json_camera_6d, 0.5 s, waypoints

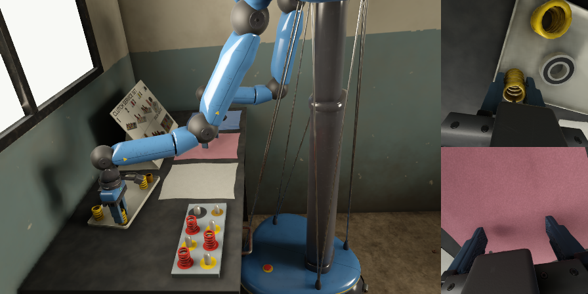R -46 -30 1568, 9 87 48, 44 -46 77, 94. L -332 228 1146, 10 87 47, 8 -48 87, 33. Base. Camera 1545, -9 -87 -48
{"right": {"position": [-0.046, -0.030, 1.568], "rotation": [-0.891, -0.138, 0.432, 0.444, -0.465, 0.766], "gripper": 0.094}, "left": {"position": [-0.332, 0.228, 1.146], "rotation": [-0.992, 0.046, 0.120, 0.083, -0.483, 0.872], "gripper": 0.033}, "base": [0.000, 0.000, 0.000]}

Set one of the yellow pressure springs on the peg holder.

{"right": {"position": [-0.046, -0.030, 1.568], "rotation": [-0.891, -0.138, 0.432, 0.444, -0.464, 0.766], "gripper": 0.094}, "left": {"position": [-0.334, 0.209, 1.136], "rotation": [-0.992, 0.045, 0.119, 0.083, -0.482, 0.872], "gripper": 0.027}, "base": [0.000, 0.000, 0.000]}
